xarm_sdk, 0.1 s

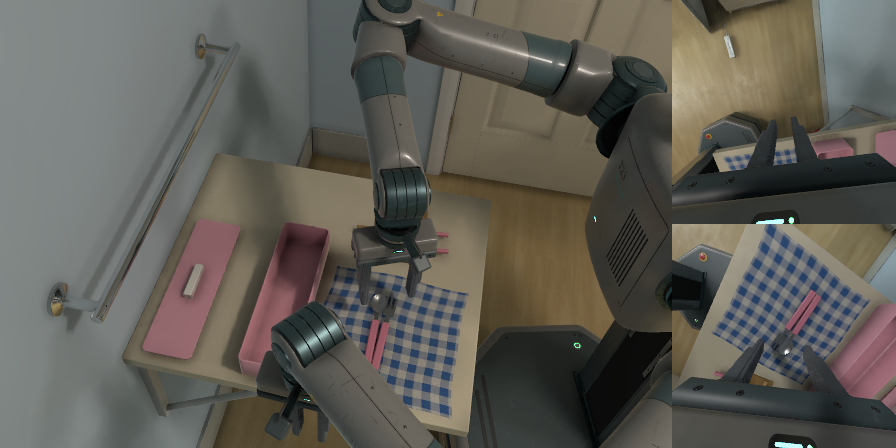R 488 7 65, 1 0 -100, 99 16 1, 73. L 624 267 111, 0 0 -100, 96 -29 0, 26. Base. Camera 616 648 1057, -3 -62 -78, -100 3 2
right.set_servo_cartesian([488.3, 7.1, 65.1, 179.6, -0.1, 99.1])
right.set_gripper_position(485)
left.set_servo_cartesian([623.9, 266.6, 111.4, 179.8, 0.0, 73.3])
left.set_gripper_position(173)
base.move(0.0, 0.0, 0.0)

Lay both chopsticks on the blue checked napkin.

right.set_servo_cartesian([476.0, -34.7, 65.3, 180.1, 0.3, 119.6])
left.set_servo_cartesian([623.9, 266.7, 111.4, 179.8, -0.1, 73.3])
